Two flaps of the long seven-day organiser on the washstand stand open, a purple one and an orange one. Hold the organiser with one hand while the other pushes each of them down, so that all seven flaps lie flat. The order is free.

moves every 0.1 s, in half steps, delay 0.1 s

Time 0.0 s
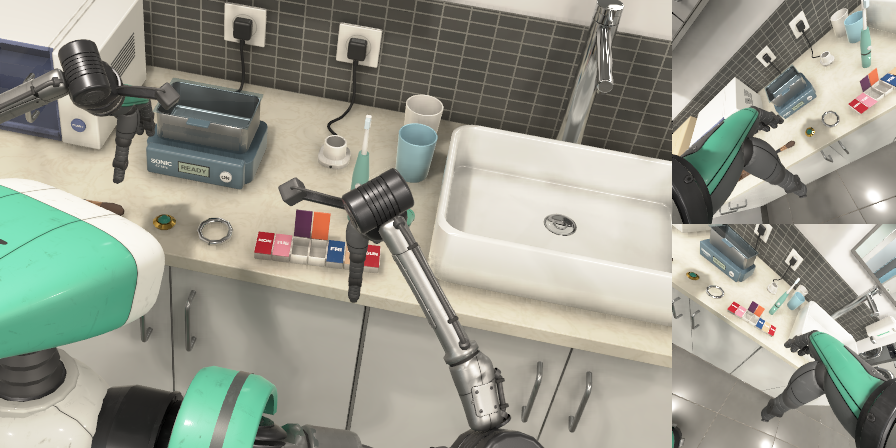C541 R530720486500600500521500598096t515488623i521606624m504606625r487607622l472604602e566724408 L447717536500600500481500402096t515512623i521394624m504394625r487393622l472396602e367705490

hold
Lm500502500
Li498500500m500519499r500511501l500502501
Li496500500m500544485r500542494l502524507
Li495500500m501556462r502564467l506554496
Lm502542456r503552448l507562468
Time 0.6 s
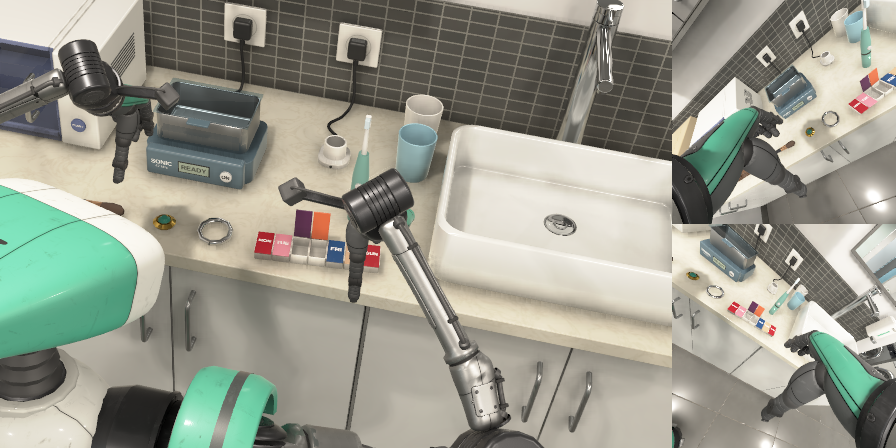C541 R530720486500600500521500598096t515488623i521606624m504606625r487607622l472604602e566724408 L447717536500600500481500402087t515512623i518395624m504426618r487421620l473410608e367705490

Li498500500m502519468r502525453l504539454
Ll502513465
Lm501502493l501500485
Lm500500495r500499497l501500497
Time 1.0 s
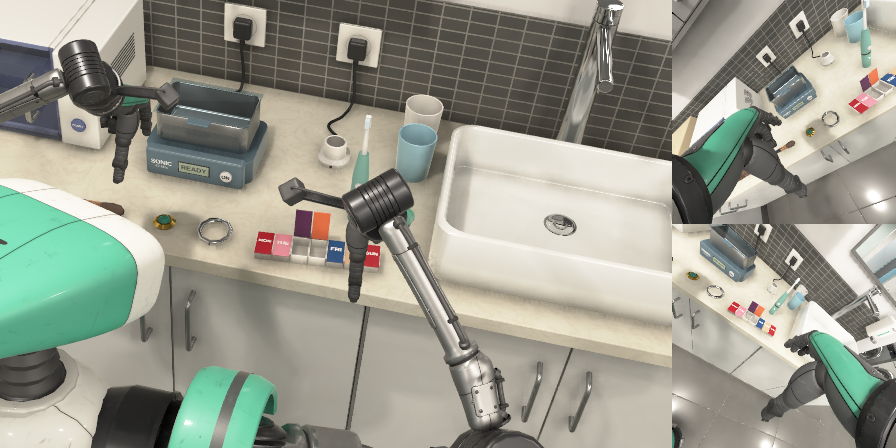C541 R530720486500600500521500598096t515488623i521606624m504606625r487607622l472604602e566724408 L447717536500600500481500402072t515512623i516395624m506456579r490460569l478461566e367705490

Rm500498500 Lr500500498l501500498
Ri498500500m500481499r500489501l500498501 Lr500499499l500500498
Ri496500500m500456485r500458494l502476507
Ri495500500m502444462r502436467l506446496 Ll500500498
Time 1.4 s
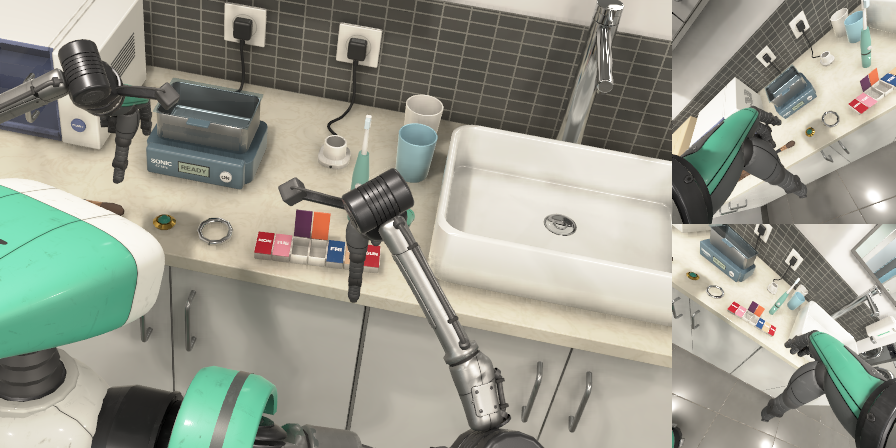C541 R530720486500600500521500598096t515488623i520606624m504595625r487600622l472603603e566724408 L447717536500600500481500402072t515512623i516395624m506456574r490460566l479462562e367705490

Rm502457456r503448447l507438468
Ri498500500m502481468r502475456l504461454
Rl502488462
Rm500499494
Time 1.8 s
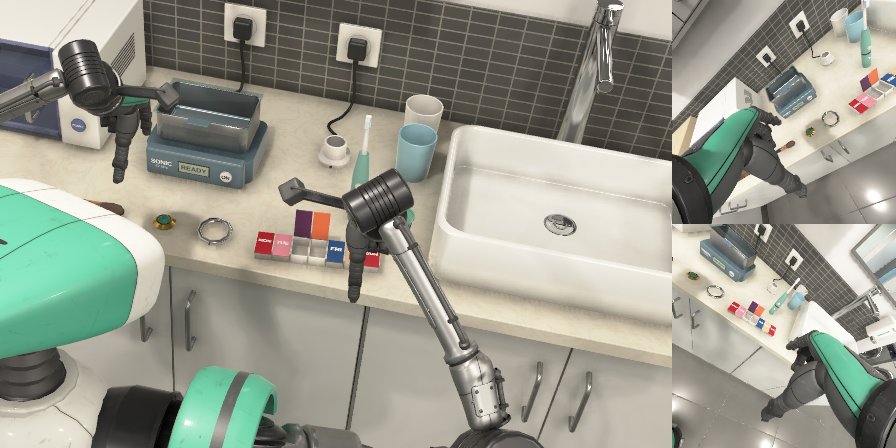C541 R530720486500600500521500598071t515488623i516604624m506544580r490539572l478538570e566724408 L447717536500600500481500402072t515512623i516395624m506456574r490459566l479462560e367705490

Ri499499500m500500495r500501495l501500494
R499504514499498503500t500506501i499494501 L511508503499500498500t500494501i500505501
R498512536500494507500t500511501i500489501l500500499 L526520508497498495500t500489501i500511501
R495522563500488512500t500512501i500486501 L547536517495498491500t500492501i500508501
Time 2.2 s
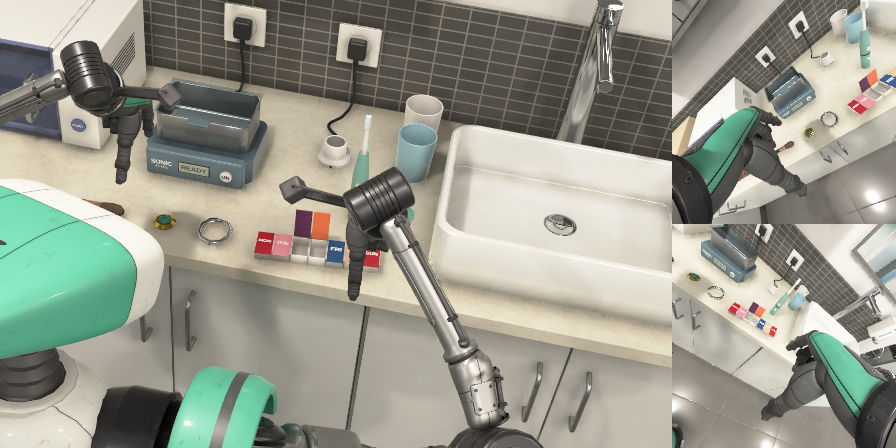C541 R529721487499600500519501598066t515491624i515601625m506544575r490540567l479539560e566724409 L448718536501600500481500402067t515509624i516398625m506456574r490459566l479462560e367706490

R495530586499484514500t500513500i500489500 L562550524491498489500t500494500i500506500
R495534598498482517500t500506501i500494501r500500499 L571558526491498489500t500499500l500499499
R494536601499480519500t500517500i501484500m500500497r500500497l500500498 L573558527492496486500t500492501i500509501m500500499r500500499
R491534600499480519500t500503500i500498500m501500500r500500499l501500500 L574558524492496486500t500497500i500502500m500501500r500501500
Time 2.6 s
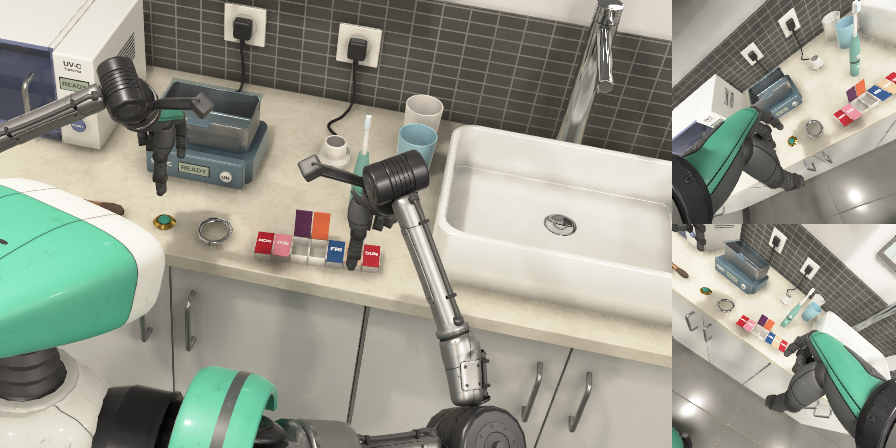C541 R528727506488599497507504600047t515504625i515588626m506544574r490540566l479539560e562730421 L462729541508599494482495402056t515502624i516406625m506456574r490459566l478461560e376710492

R491534600501482518500t500511499i500491499m500500499r500500499l500500499 L572558525492496486500t500493501i500507501m500500499r500500499
R491534600501482518500t500495500i500507500m500500502r500500501l500500501 L572558525494496485500t500501500i500498500m500500501r500500501
R491536600501482518500i500505500 L572560525494496485500e556520497
R493540599501482518500m500500501 L571562526492496486500
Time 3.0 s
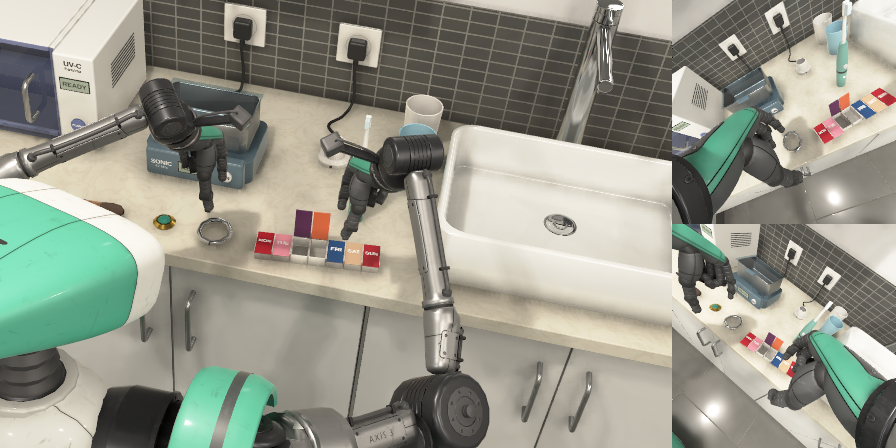C541 R526735527476597493493505600037t515511625i515583626m506544574r490540565l478539559e553734435 L478742546519597488484491402048t515497625i516411626m506456574r490460566l478461559e388716493

R495544598499482519500 L566564526492496486500
R495550586501482518500 L558564524495498487500
R494552573502484515500 L546562524496498489500r500500499
R495550551502488511500 L532554519494498490500
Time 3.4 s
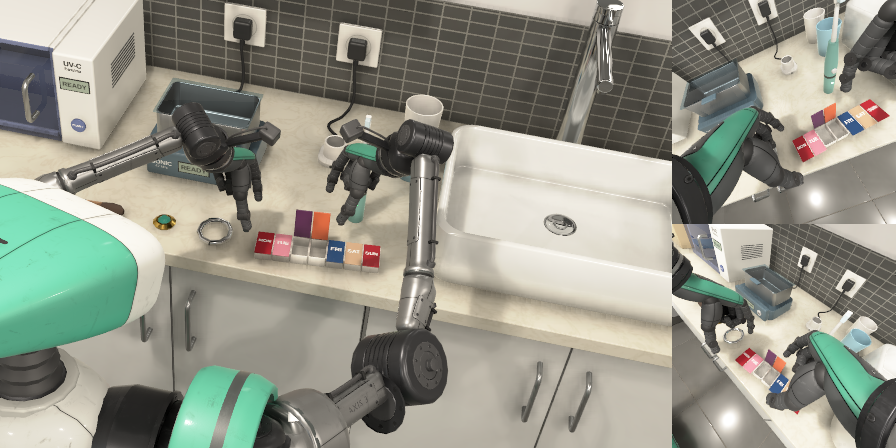C541 R524745546464593488478505598044t515507625i515587626m506544574r490540566l478539559e542731450 L492755551527595482485486402051t515498625i516409626m506456575r490460567l478461559e401721491

R498542532501492509500 L517542513495498491500
R502528515501496506500 L507526508
R501512506 L502510503501498497500
hold
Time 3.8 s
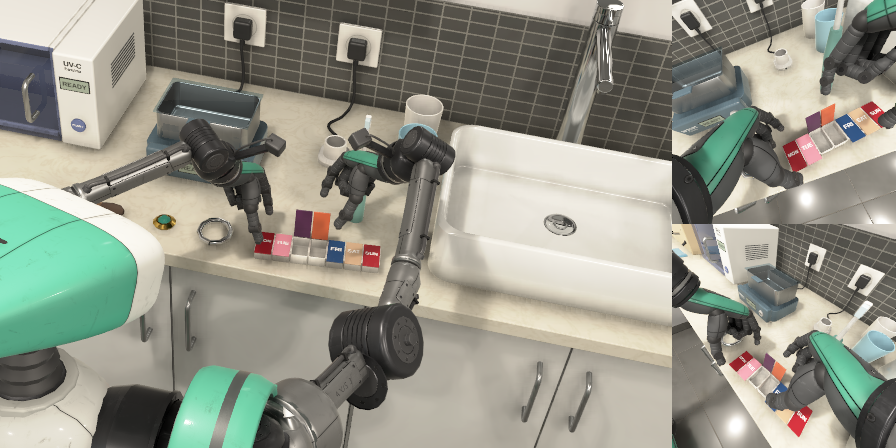C541 R524753552460590485473504596044t515507625i515587626m506544574r490540566l478539559e534728457 L495763554532593480485484402051t515498625i516409626m506456575r490460566l478461559e407724489

hold
L499502498
R501504502 L501520495
R503510505 L503538489
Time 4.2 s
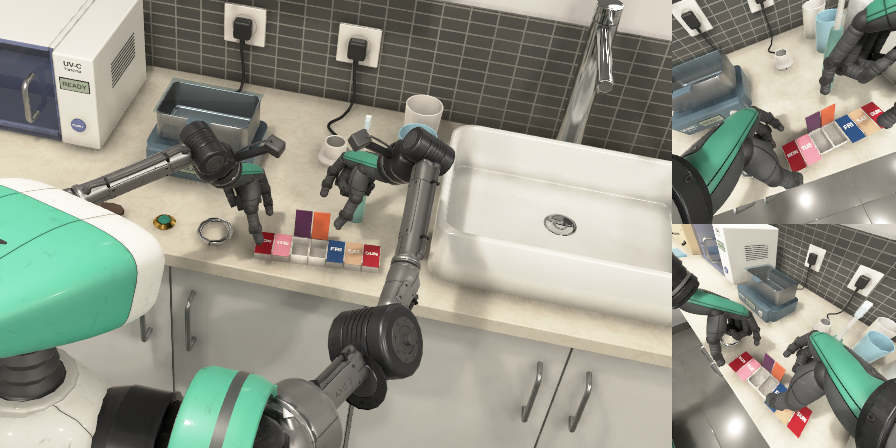C541 R524753552460591486473503596044t515507625i515587626m506544574r490540566l478539559e534728457 L495764554532593480486484402051t515498625i516409626m506456575r490460566l478461559e407725489

R502514508 L503544489
R501514506 L501538495
R500512504 L502528496
R500508504 L503516498
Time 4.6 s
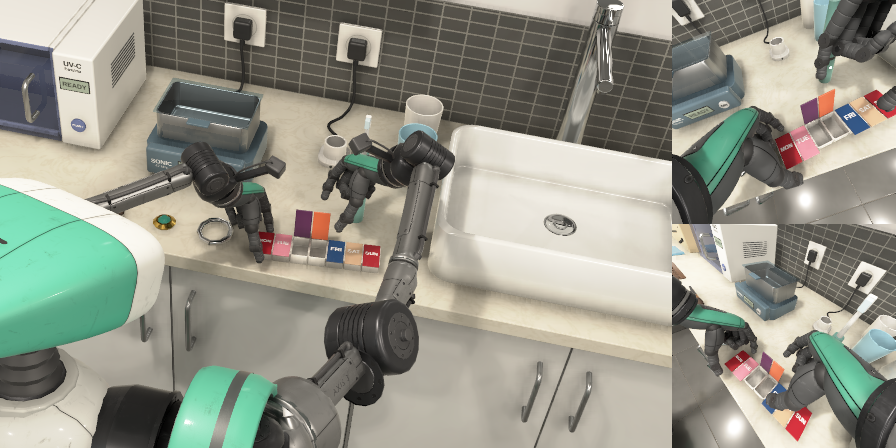C541 R524756554460591486473503596044t515507625i515587626m506544574r490540566l478539559e533727458 L496773552532593480486484402051t515498625i516409626m506456575r490460566l478461559e406729488

R500504504 L502508499
R501502502 Li500499500
hold
hold
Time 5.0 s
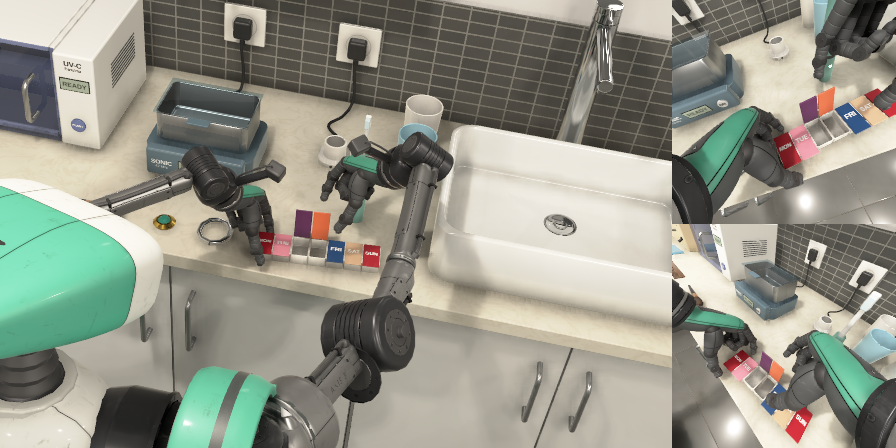C541 R524756554460591486473503596044t515507625i515587626m506544574r490540566l478539559e532727459 L496773552533593481486485402051t515498625i515409626m506456575r490460566l478461559e406730488

hold
Li500499499
hold
hold
R501500502 Li500498500
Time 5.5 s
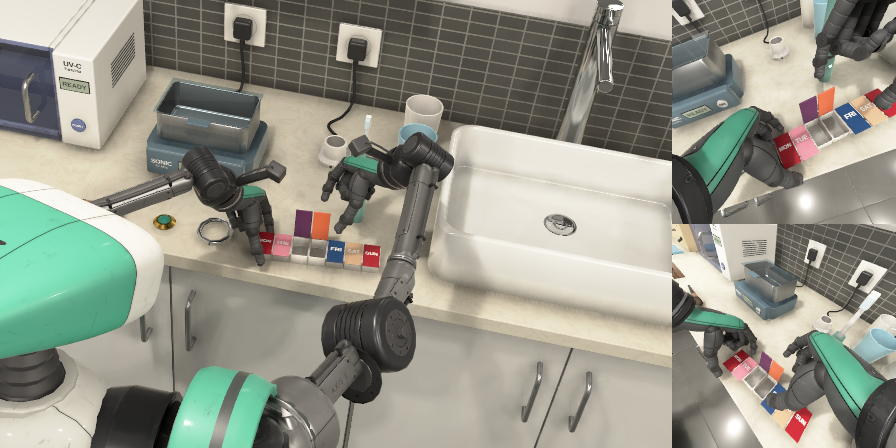C541 R525757554460591486473503596044t515507625i515587626m506544574r490540566l478539559e532727459 L496774552533593481486485402051t515498625i515409625m506456575r490460566l478461559e406730488

hold
Li499498501
R501502502 Li500505501
R501508502 L499502498t500494499i500511500
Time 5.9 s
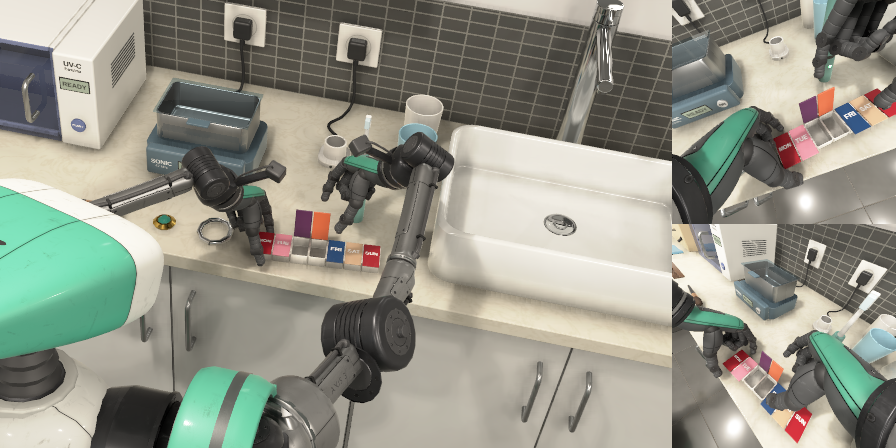C541 R525757554460591486473503596044t515507625i515587626m506544574r490540566l478539559e532727459 L496773552533593481486485402051t515498625i515409625m506456575r490460566l478461559e406730488

R501516502 L499496498t500490500
R500520500 Lt500490500i500511500
R499520498 Lt500489500
R499518498 Lt500491500i500505500
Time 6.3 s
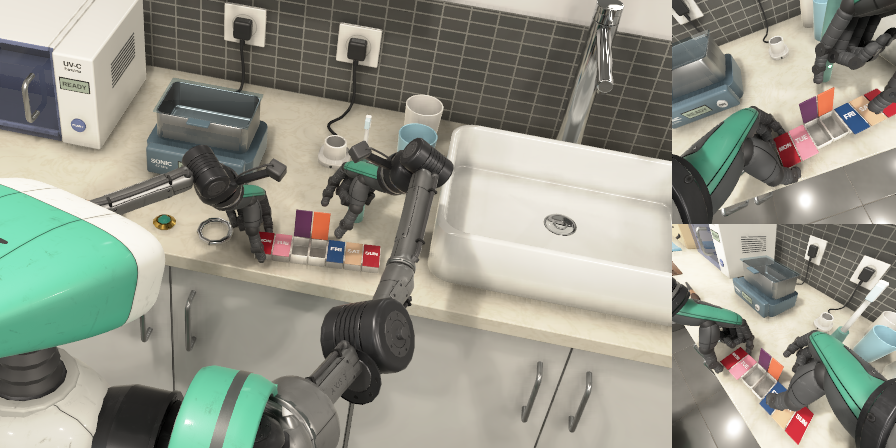C541 R525760554460591486473503596044t515507625i515587626m506544574r490540566l478539559e532728459 L496773552532593480486484402036t515489625i515420625m506456575r490460566l478461559e406730488

R500514500 Lt500502500i500501500
R500508500 Lt500500499i500507499m500500498r500500499
Lt500495499i501511499m500500497r500500497l501500497
Lt500490499i501511499m500500497
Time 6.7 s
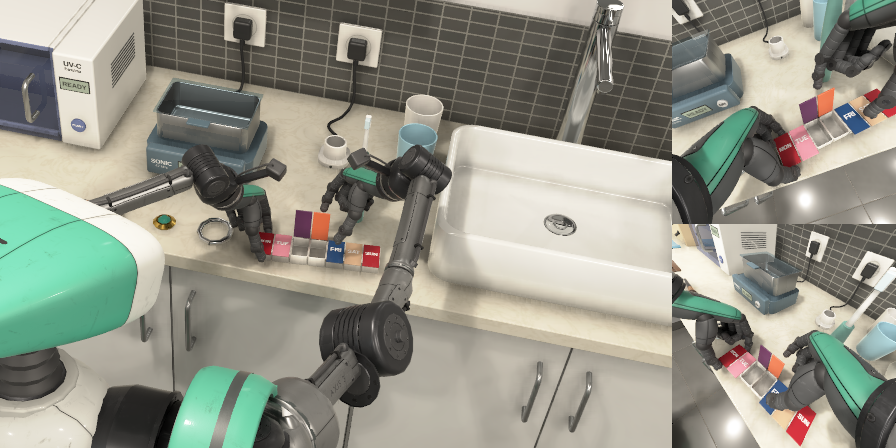C541 R525763554460591486473503596044t515507625i515587626m506544574r490540566l478539559e531729459 L496773552532593480486484402034t515489624i515423625m506456574r490460565l478461559e406730488

Lt500489499m500500497r500500497
Lt501486499i501511498m500500497r500500497l501499498
Li501512498m500500497l501499498
R499498498 Lm500500497r500500497l500500498
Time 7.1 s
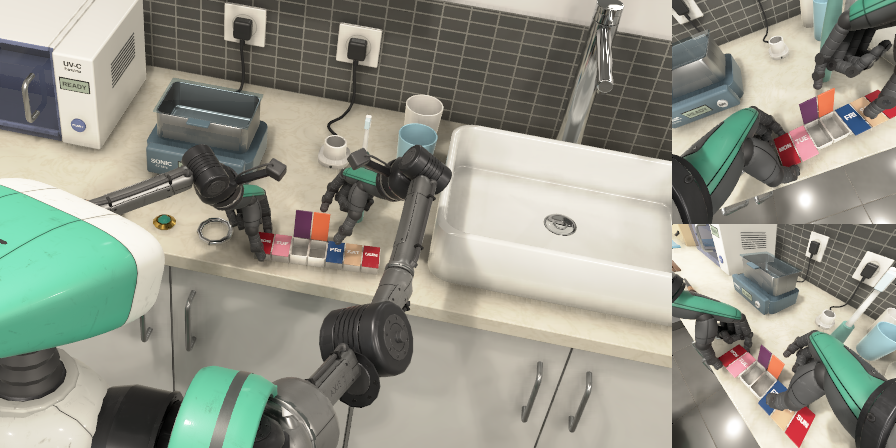C541 R525763554460591486473503596044t515507625i515587626m506544574r490540566l478539559e531729459 L496773552532593480486484402032t515487624i515424625m506456570r490460562l479460556e406730488

Lm500500497r500500497l500500498
hold
Lm500500497r500499497l500499498
hold
Lm500500497l500499498
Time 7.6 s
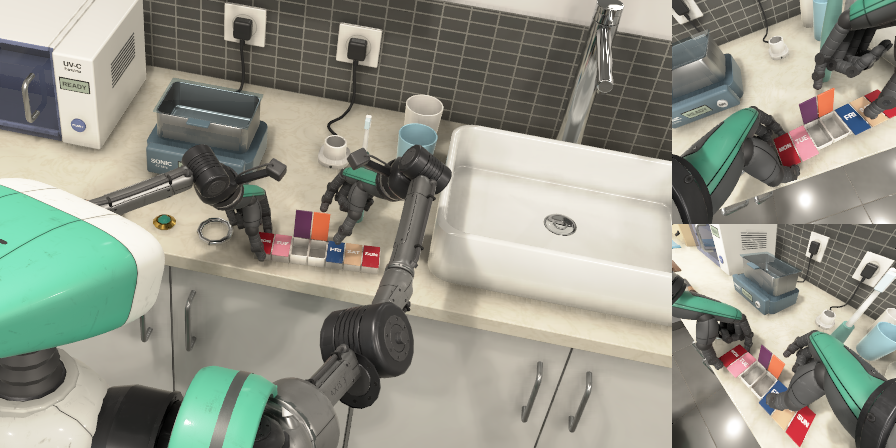C541 R525763554460591486473503596044t515507625i515587626m506544574r490540566l478539559e532729458 L496773552532593480486484402032t515487624i515424625m506456566r490460558l479460553e406730488

R500500484
R497500455 Lm500499498r500499499l500499499
R498504437
R497506435
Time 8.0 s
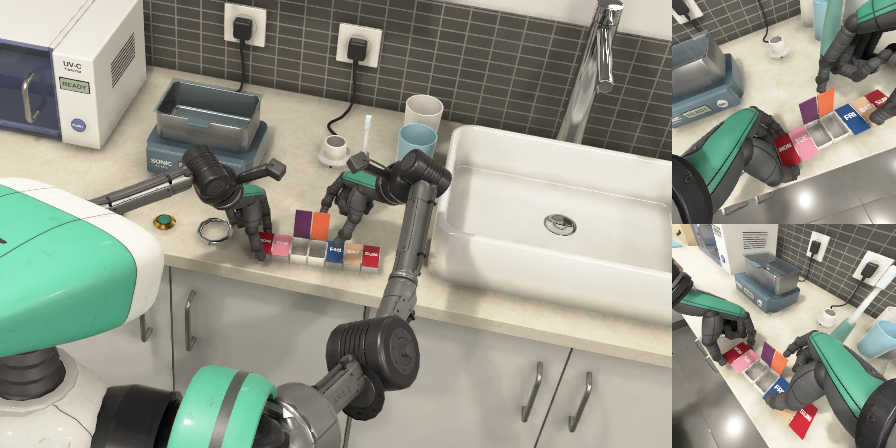C541 R524763550460591486473503596044t515507625i515587626m506544574r490540566l478539559e535735454 L496773552532593480486484402032t515487624i515424625m506456563r490459557l478458551e406730488

R495516445 Lr499498499
R495528456e527532454
R495538468e518524464 Le498492504
R498544480
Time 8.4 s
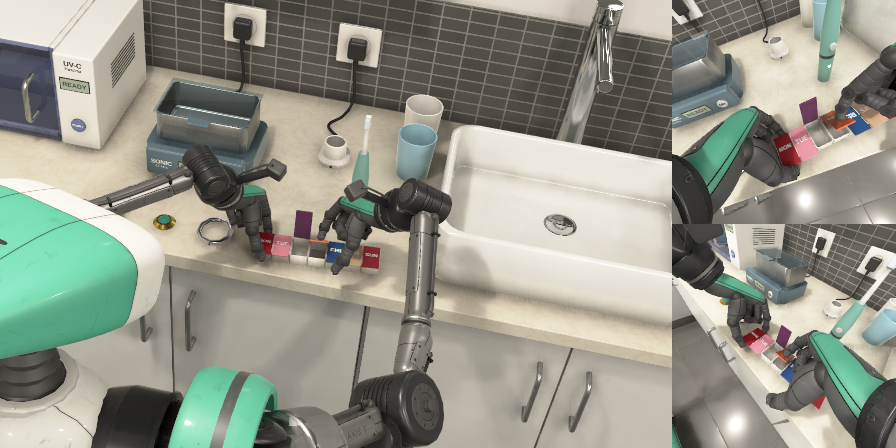C541 R523767538460591486473503596044t515507625i515587625m506544574r490540566l478539559e543745442 L496773552532593480486484402033t515487624i515424625m506455563r490457556l478458551e406730488

R499536491500500500500
R500534496
R499536498i498499500
hold
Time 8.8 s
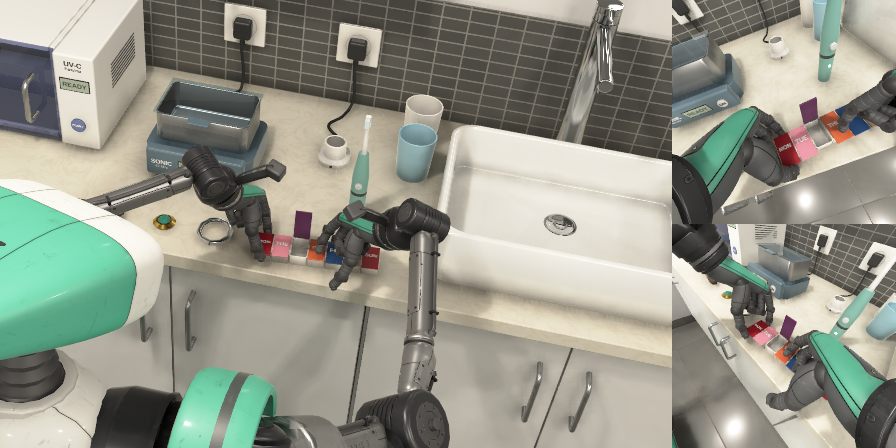C541 R523771536459591489473500596044t515507625i517588625m506544574r490540566l478539559e544748438 L496773551532593481486485402032t515486624i515423625m506455563r489457556l478458551e406729488

R499512498
R498482497i497499500
R494450506i497498500
R489424520i499499500
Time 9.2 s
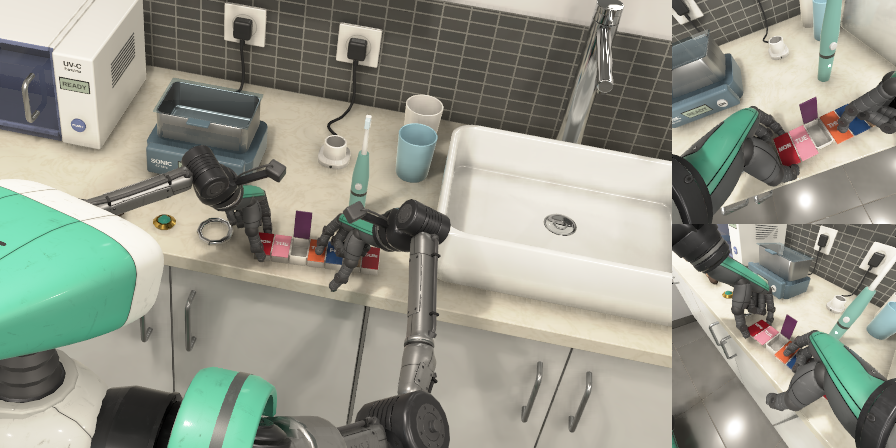C541 R523771536459591488473500596045t515506625i516589625m506544574r490540566l478539559e544747438 L496773551532593480486484402032t515486624i515423625m506455563r489457556l478458551e406729488

R477428539
R467446563i501501500
R471472573
R485498569500498500500
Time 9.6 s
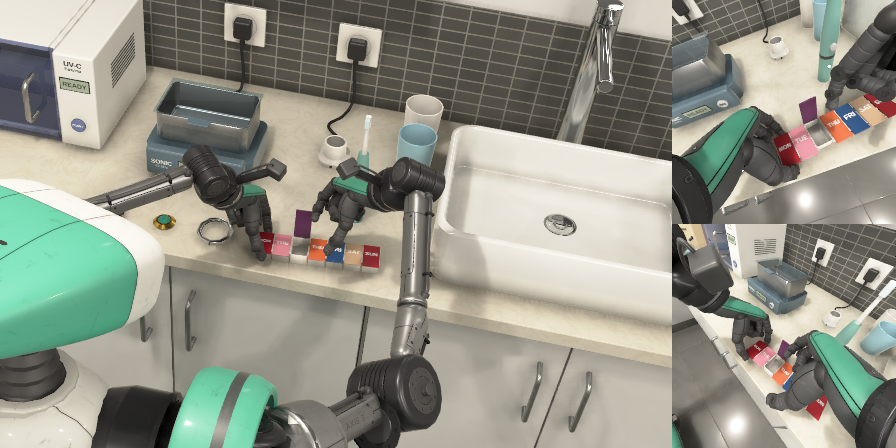C541 R519757544460591486473503596044t515506625i514587625m506544574r490540566l478539559e540739449 L496773552532593480486484402032t515486625i515423625m506455563r489457556l478458551e406729488

R494522550
R498540524
R499540491
R501522458
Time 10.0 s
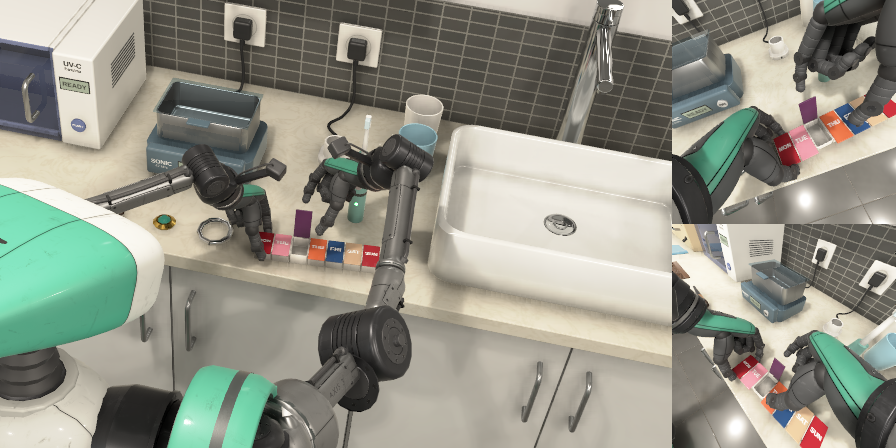C541 R517759554460590485472504596044t515506625i515588625m506544574r490540566l478539559e531731458 L496773552532593480486484402032t515486625i515423625m506455563r489457556l478458551e406729488

R500508440502502499500
R498508437
R495516445
R495528456
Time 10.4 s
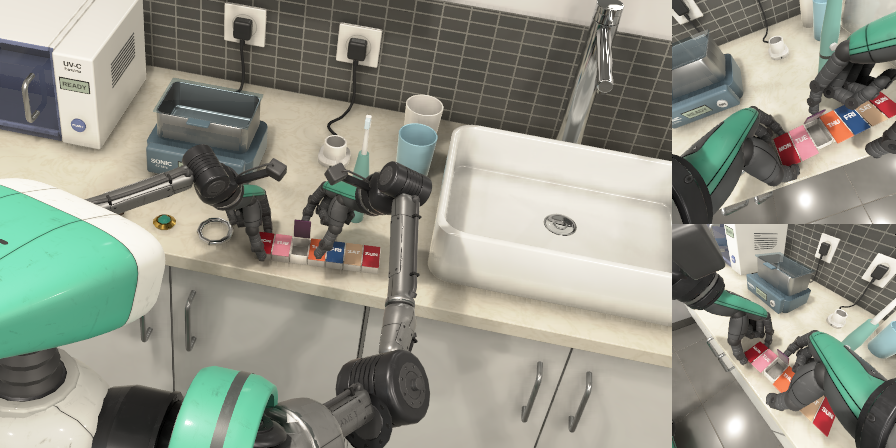C541 R516763546461591486473503596044t515506625i515588625m506544574r490540566l478539559e539743448 L496773552532593480486484402032t515486625i515423625m506455563r489457556l478458551e406729488

R496538470e517522465
R498542480498500501500
R501538490
R500534496i500499500
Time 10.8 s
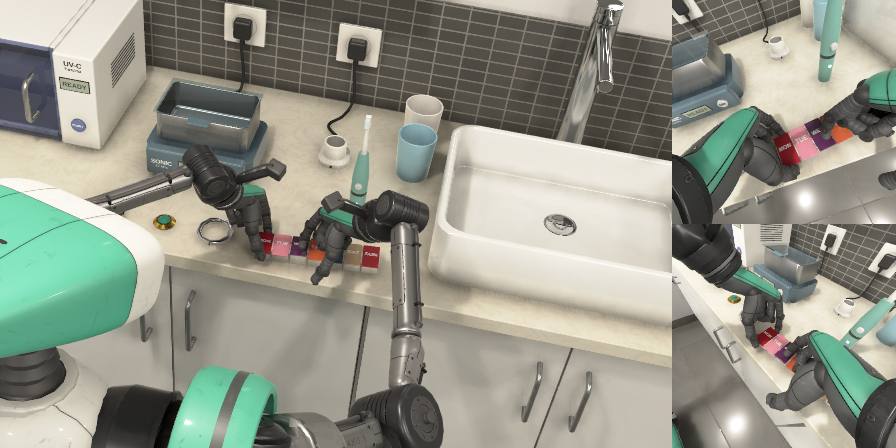C541 R515770537460591486473503596044t515506625i515588625m506544574r490540566l478539559e542748440 L496773552532593480486484402032t515486625i515423625m506455563r489457556l478458551e406729488

R498532497
hold
R498514497i498498501
R498484497i498497501
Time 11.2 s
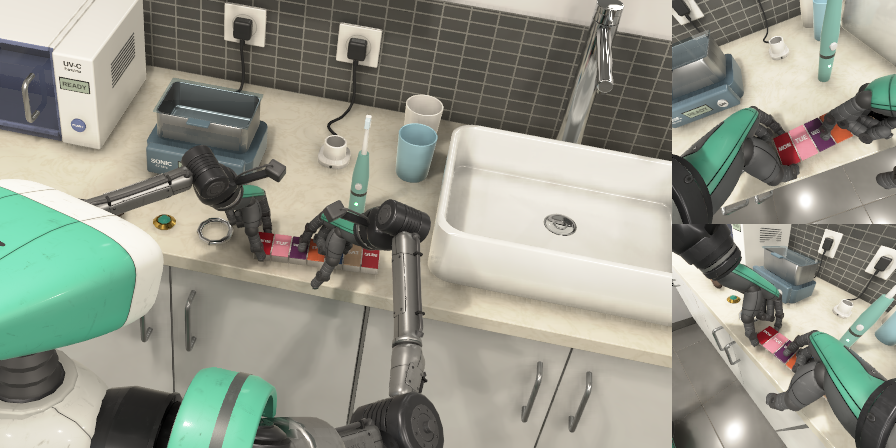C541 R516772537459591489473499596045t515506625i517589625m506544574r490540566l478539560e543749438 L496773551532593481486485402032t515486625i515422625m506455563r489457556l478458551e406729488

R505456497i498496501
R522436499
R530442496i500501500
R527458496
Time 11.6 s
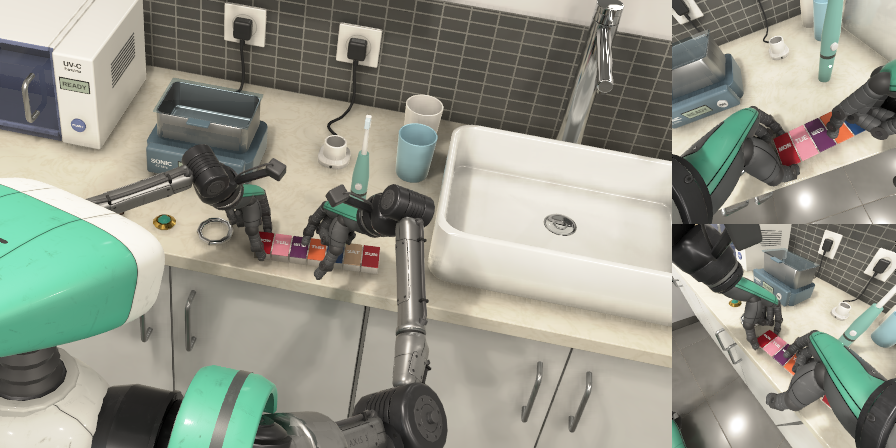C541 R516766536460591486473503596043t515507625i514586626m506544574r490540566l478539560e544746440 L496773552532593480486484402032t515486625i515423625m506455563r489457556l478458551e406729488

R520476498
hold
hold
hold
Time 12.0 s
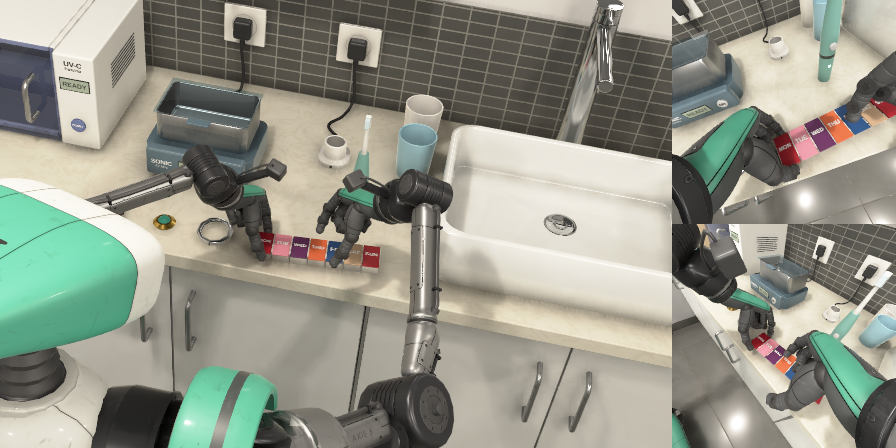C541 R522758536460591486473503596044t515507625i515587626m506544574r490540566l478539560e545743441 L496773552532593480486484402032t515486625i515423625m506455563r489457556l478458551e406729488

hold
hold
R499486498 Lt500494499i501507499
R501472495 Lt501500500i500501500
R504460486 Lt500501500i500499500
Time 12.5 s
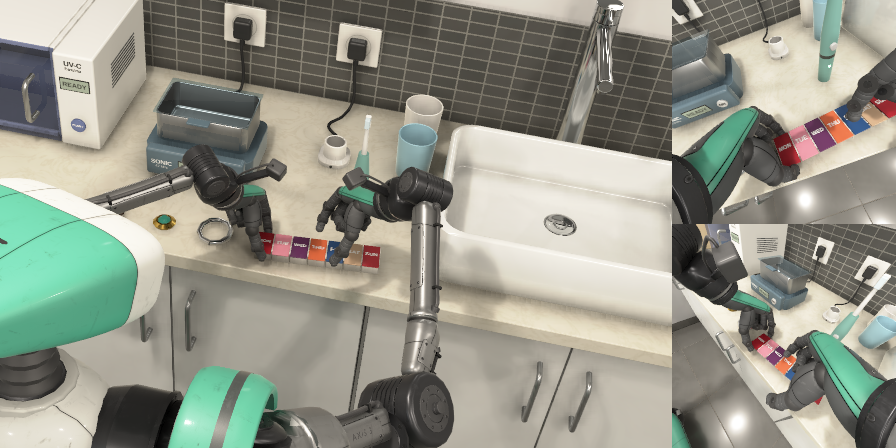C541 R522757536460591486473503596044t515507625i515587626m506544574r490540566l478539560e545742441 L496773552532593480486484402033t515487624i515423625m506455563r489457556l478458551e406729488

R507454477 L499494498t500501500i500498500
R511454468 L496478500t500502500i500498500
R514458460 L492456502t500502500i500497500
R515464454500498500500 L484436496t500508500i500491500m500501504r500502504l501502502
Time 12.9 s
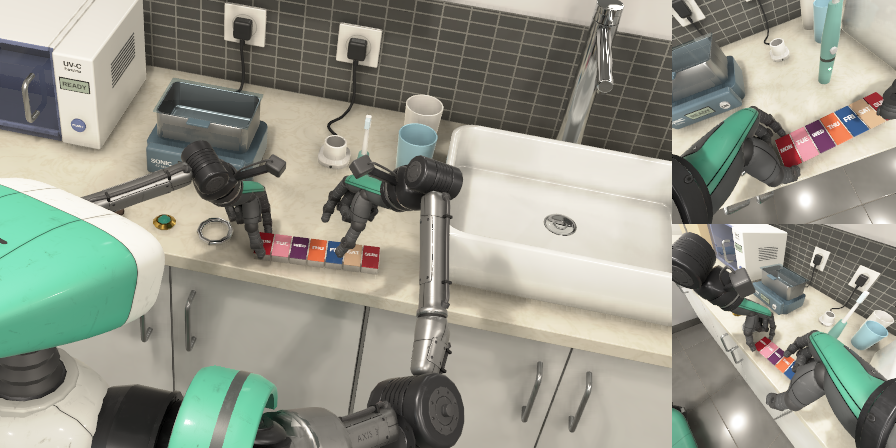C541 R524748530460591486473503596044t515507625i515587626m506544574r490540566l478539560e547740440 L496770552532593480486484402036t515489624i515420625m506455563r489457556l478458551e406728489

R515468454 L478426485t500512500i500487500m500501506l500501503
R512472458 L470428469i500488500r500502507l501502506
R511474463 L464436454m500500506r500500504l500501503
R509480472 L462442446t500502500m500500506r500500503
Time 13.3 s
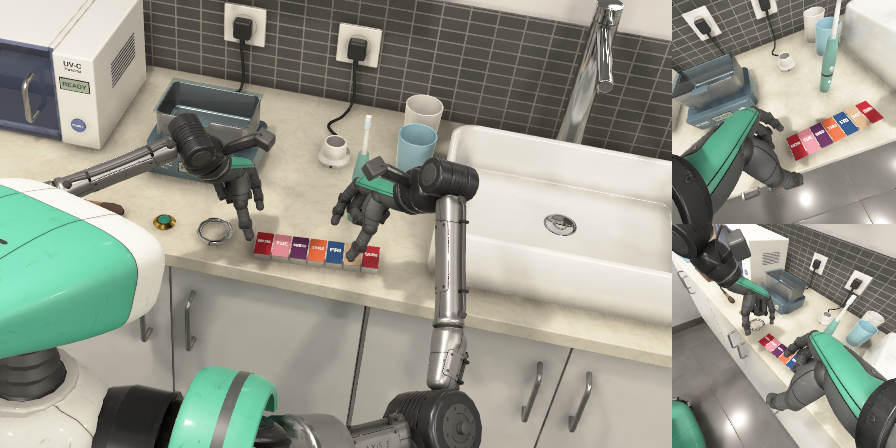C541 R527741521460591486472503596044t515507625i515587626m506544574r490540566l478539560e552740434 L490755547533593481486485402054t515500625i515407625m506456568r490459561l478460555e399724491

R507484480 L463444448r500500502l500500502e447484508
R503492489 L468452454m500500503r500500502
L476464463r500500502
L488480479r500500502l501500502
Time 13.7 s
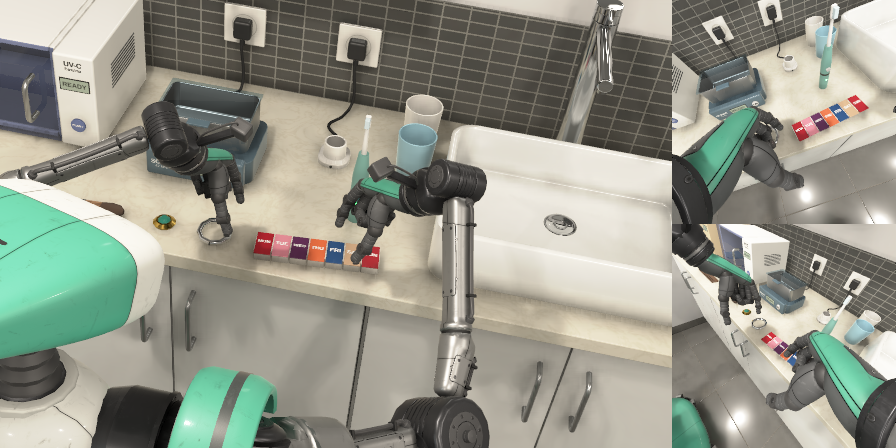C541 R528738517460590485472503596044t515507625i515587626m506544574r490540566l478539560e554739431 L483744537533593481486485402055t515501625i515406625m506456574r490459564l478460558e387722493

L496494493
Lr500501501
Ll500501501
hold
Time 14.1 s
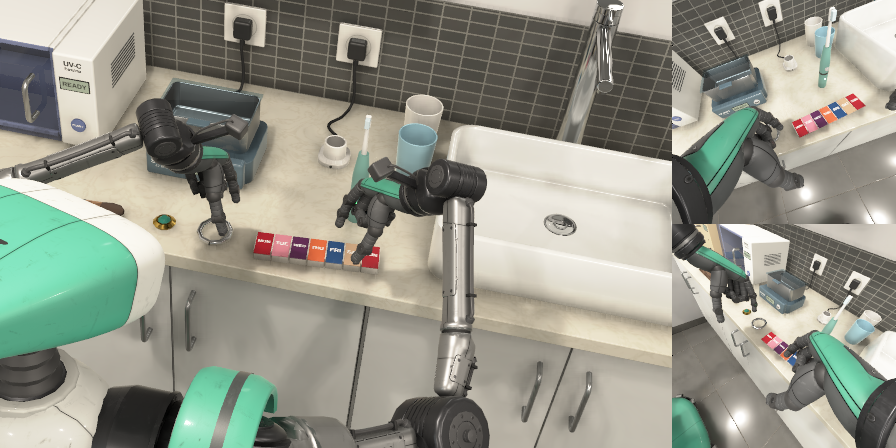C541 R528739518460590485472503596044t515507625i515587626m506544574r490540566l478539560e554739431 L482743535533593480486484402055t515501625i515406625m506456574r490459566l479460559e386721493

hold
hold
hold
hold
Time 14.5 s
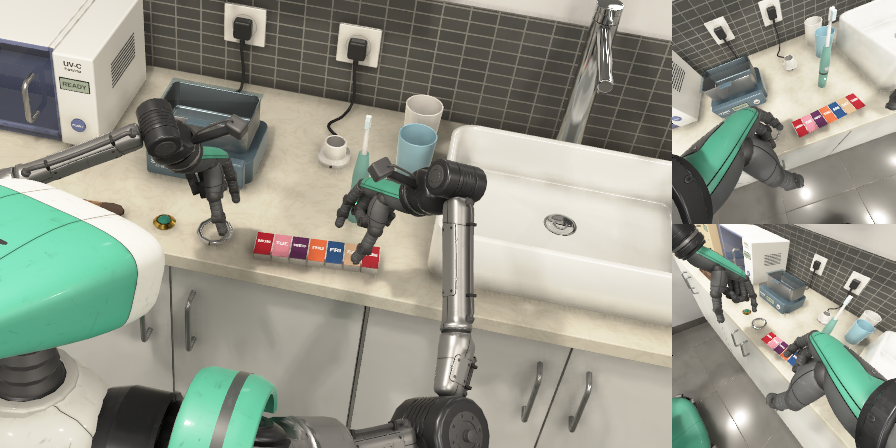C541 R528739518460590485472503596044t515507625i515587626m506544574r490540566l478539560e554739431 L482743535532593480486484402055t515501625i515406625m506456574r490460566l478461560e386721493

hold
hold
hold
hold
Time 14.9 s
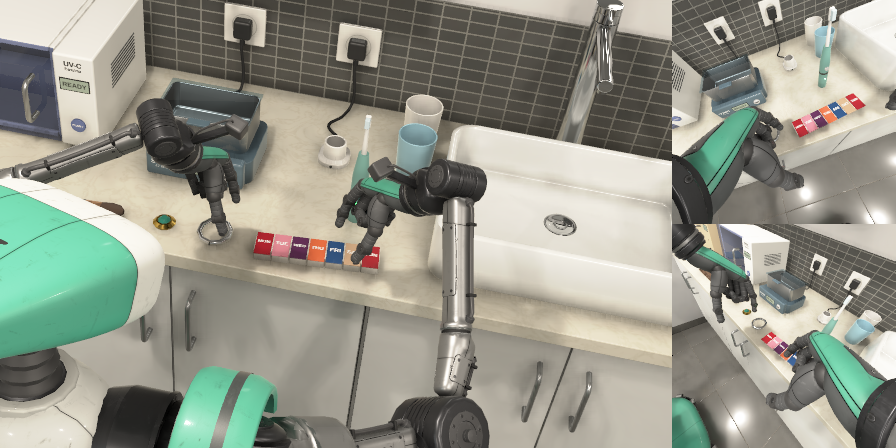C541 R528739518460590485472503596044t515507625i515587626m506544574r490540566l478539559e554739431 L482743535532593480486484402055t515501625i515406625m506456574r490460566l478461560e386721493

done
